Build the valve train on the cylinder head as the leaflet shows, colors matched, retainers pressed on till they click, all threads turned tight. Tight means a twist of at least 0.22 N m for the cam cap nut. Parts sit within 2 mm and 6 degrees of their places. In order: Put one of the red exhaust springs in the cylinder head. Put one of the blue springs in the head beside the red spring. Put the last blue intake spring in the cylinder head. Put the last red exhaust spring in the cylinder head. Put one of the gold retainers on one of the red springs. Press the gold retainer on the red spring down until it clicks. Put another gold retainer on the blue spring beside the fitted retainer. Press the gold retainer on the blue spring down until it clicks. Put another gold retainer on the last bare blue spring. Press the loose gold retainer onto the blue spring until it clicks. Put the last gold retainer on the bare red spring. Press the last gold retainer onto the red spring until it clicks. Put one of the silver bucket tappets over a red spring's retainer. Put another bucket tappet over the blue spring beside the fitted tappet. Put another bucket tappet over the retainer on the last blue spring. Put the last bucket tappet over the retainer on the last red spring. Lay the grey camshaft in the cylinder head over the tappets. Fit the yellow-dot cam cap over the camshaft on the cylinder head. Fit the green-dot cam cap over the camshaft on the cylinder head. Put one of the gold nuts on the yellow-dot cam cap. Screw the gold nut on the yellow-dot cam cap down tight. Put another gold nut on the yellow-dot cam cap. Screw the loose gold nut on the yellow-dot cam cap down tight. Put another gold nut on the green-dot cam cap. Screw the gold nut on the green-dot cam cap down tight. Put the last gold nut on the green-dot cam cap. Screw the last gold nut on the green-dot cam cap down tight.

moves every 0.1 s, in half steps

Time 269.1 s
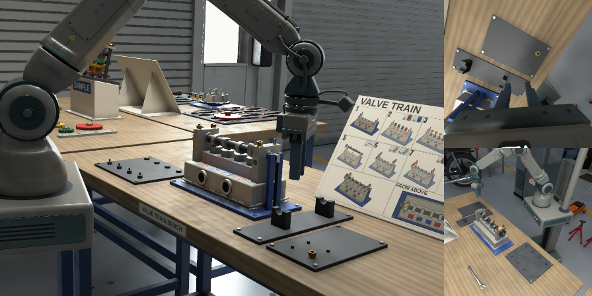C513 R537576515499600500465499406030e463472530

R526558414499432498500
R524562423499436498500
R522564431500444500500e545540455
R516562447500458500500
R511556465499470498500
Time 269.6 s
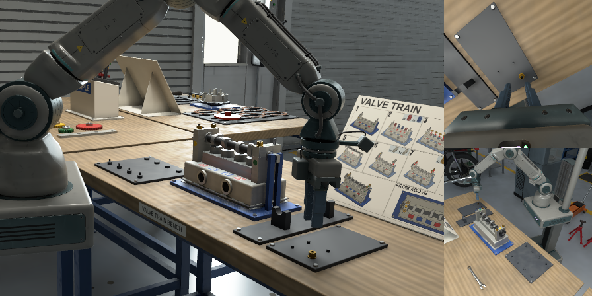C513 R543595494499600500522500402030e475482517

R504542481499484498500
R503530493
R502516499
R500504500500500500500
hold
R500500500
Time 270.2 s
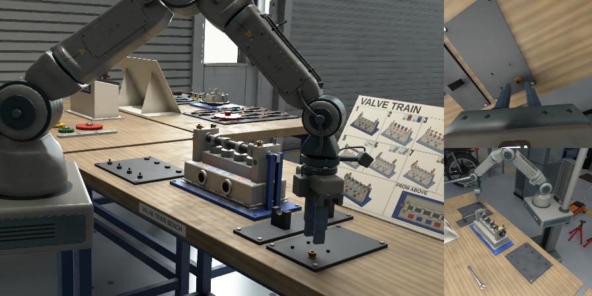C513 R544600492500600500526500404030e479486514

R500502500500496500500
R500508500500478500500
R500514500500460500500
R500516500500450500500
R499518498500452500500
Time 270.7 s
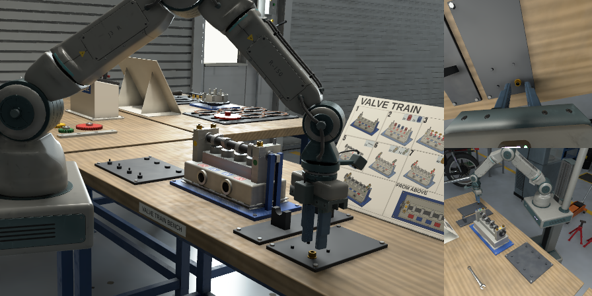C513 R544603492499600500550500413030e479487511

R500520500500470500500
R500522500
R500516500
R500510500
R500506500
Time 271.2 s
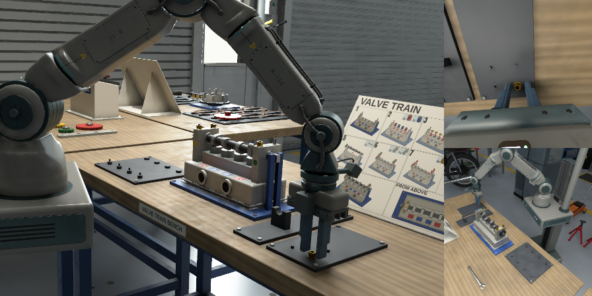C513 R544608492499600500561500421030e481489510

R500504500499500498470
hold
R501500502
R500500500
hold
hold
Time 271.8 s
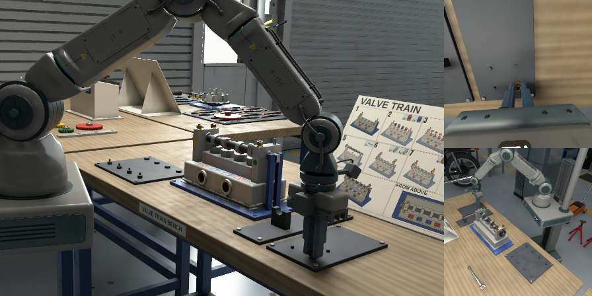C513 R544608492500600499561499421012e481489510

hold
R500480500
R499460503500496500500
R496444517500486500500
R495436532501472502500
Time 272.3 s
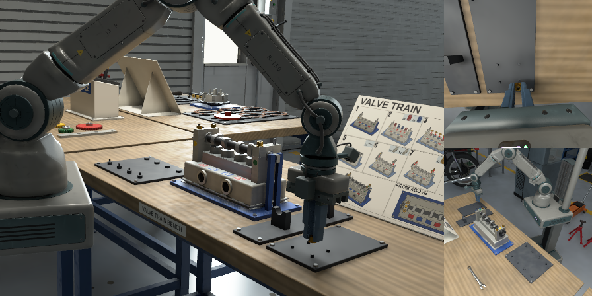C513 R544599495500600500567499426012e478485510

R491432553499454503500
R488430570500440500500
R487432580500430500500
R488434584500424500500
R485440588500422500500
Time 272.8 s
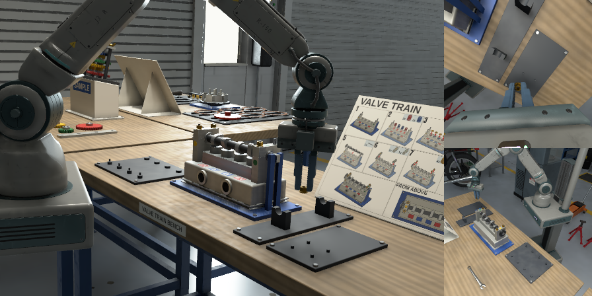C513 R541582512500600499596500472012e467474515

R485442591500422500500
R485444591501420502500
R486446592499418503500
R486450592500416500500
R487454594500416500500e485490521
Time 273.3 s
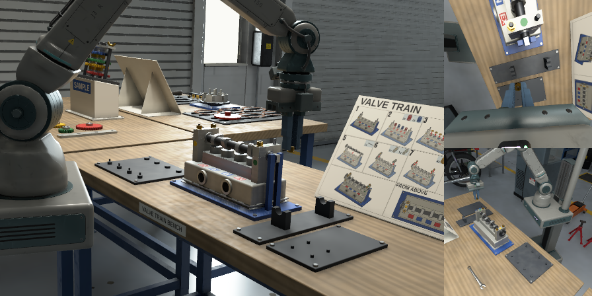C513 R537565540500600499584501554012e460469519

R485458595500414500500e491496523
R485464598501412502500e497500521
R484474594501414502500e505506518
R485488588500420500500
R490508573500436500500
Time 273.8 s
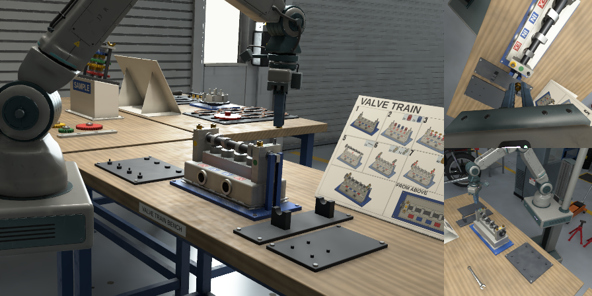C513 R533559563500600499527501596012e460469525

R493524555500454500500
R495532529500474500500
R498528511503488501500
R499518503
R502506499500500500500
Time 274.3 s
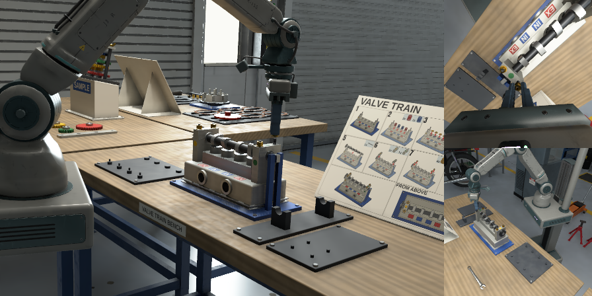C513 R532565571499600500503500600012e464472527

hold
hold
R500502500
R500506500
R500512500
R500516500
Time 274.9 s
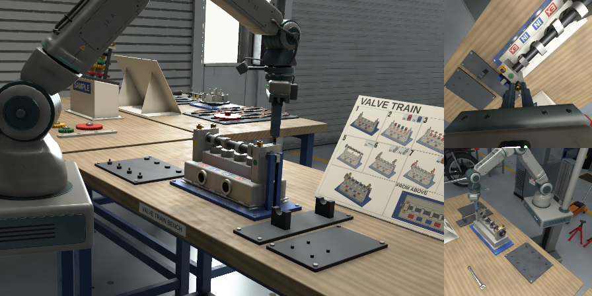C513 R532566571500600499503501600012e465473527

R500512500
hold
hold
R500506500
R500510500500508500500
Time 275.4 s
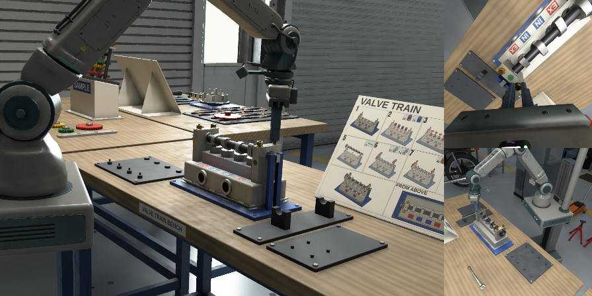C513 R532569571500600499504501600012e465473527

R500508500500550500500
R501504502500594500500
R500504500499614498500
R500504500499618498500
R500504500500618500500
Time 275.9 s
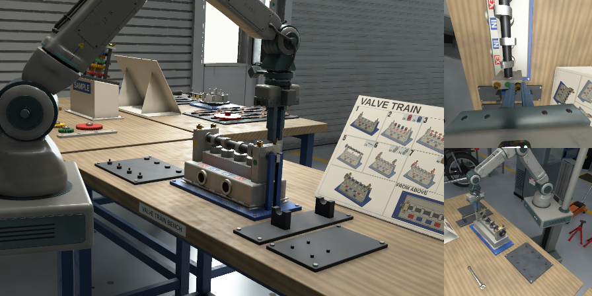C513 R533569571500600499581500558012e463472532

R500504500500618500500
R500504500500618500500
R501504497500620500500
R499504498500620500500
R499504498500618500500
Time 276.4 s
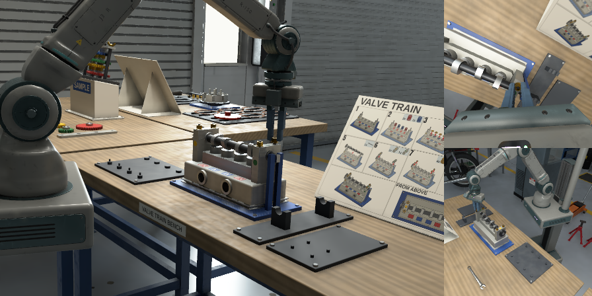C513 R533569571500600499588499453012e459472540

R499502498500618500500
R499502498500618500500
R497502499500618500500e487504535
R497502499500618500500
R497502499500618500500
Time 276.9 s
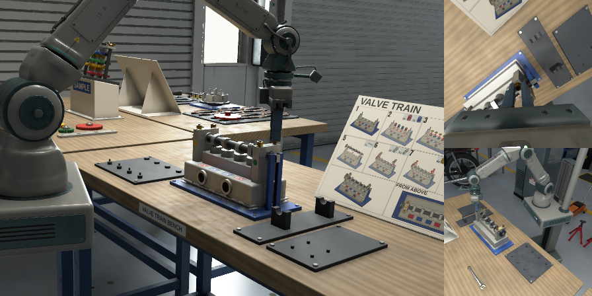C513 R533569571501600499497499400012e456472548

R497502499500618500500
R497502502500618500500
R497502502501618502500
R497502502501618502500
R498502504500616500500
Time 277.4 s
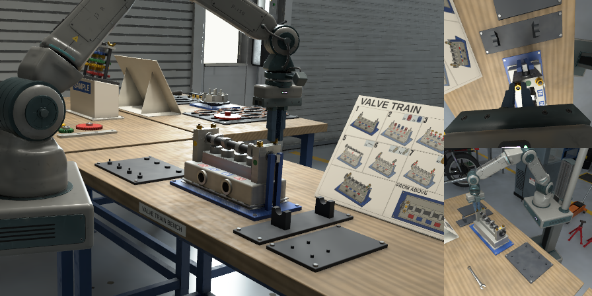C513 R533569571500600499414499449012e453474555

R498502504500616500500
R498502504502614499500e489514538
R498502504502600499500
R500502504500580500500
R500502504501552502500
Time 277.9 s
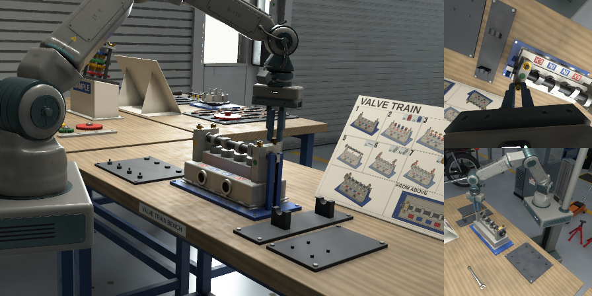C513 R532569571500600498409501542012e450478564

R500502504501528502511
R500502504500512500500
hold
hold
R501498497
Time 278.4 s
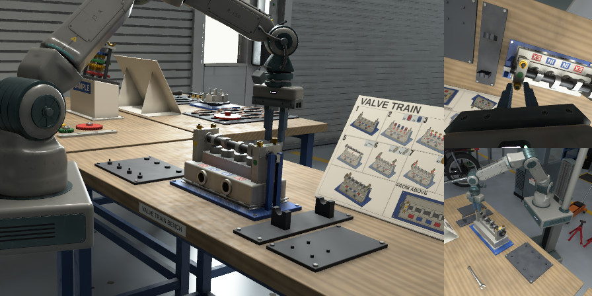C513 R532569571500600498415501553023e450478565

hold
hold
hold
R500500500502450499500
R499500498502402499500
R500498496502384499500
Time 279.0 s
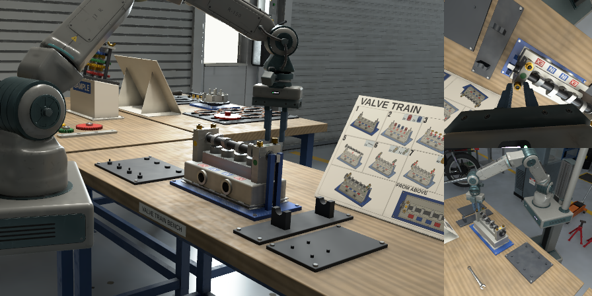C513 R532569571500600499402500519023e451476561

R500498500502382499500
R501500502500384500500
R500500500500384500500
R500500500500382500500
R499498498499382498500
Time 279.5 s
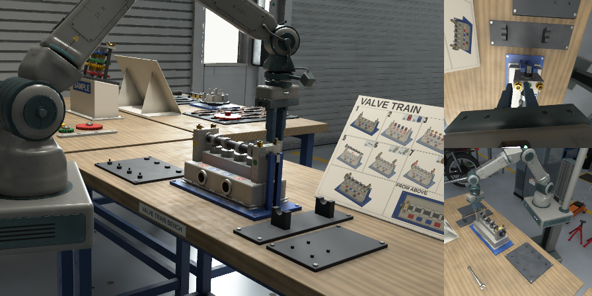C513 R533569571500600500431500428023e454473552

R500500500501384497500
R498500501500384500500
R500500500500384500500
R500500500500382500500
R499500498499382498500
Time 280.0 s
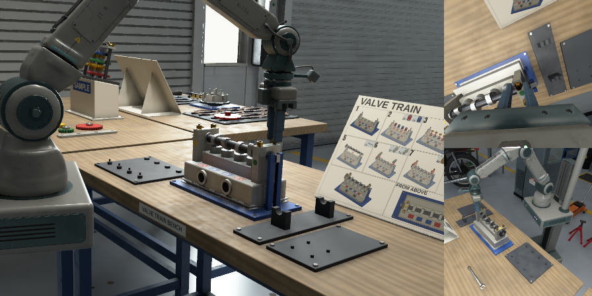C513 R532569571500600500544500410023e457472544

R500500500499384498500
R500500500500384500500e510500479
R502500499500384500500
R500500500500382500500
R499500498500382500500
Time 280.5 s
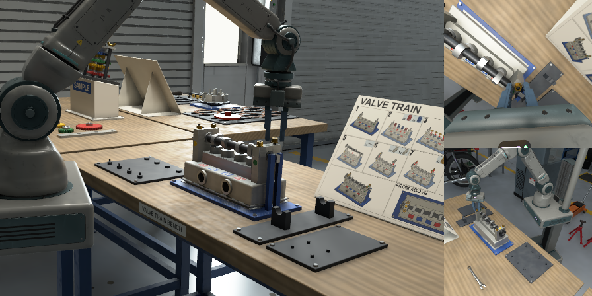C513 R532569571500600500600500500023e460472537

R499500498502384499500
R499500498502384499500
R502500499499384498500
R500500500499386498500
R500500500500400500500
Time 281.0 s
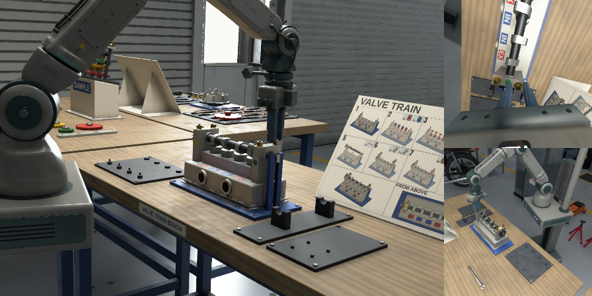C513 R533569571500600500546500589023e464473530

R499500498500422500500
R500500500500450500500
R500500500500472500477
R500500500500488500500
R500500500
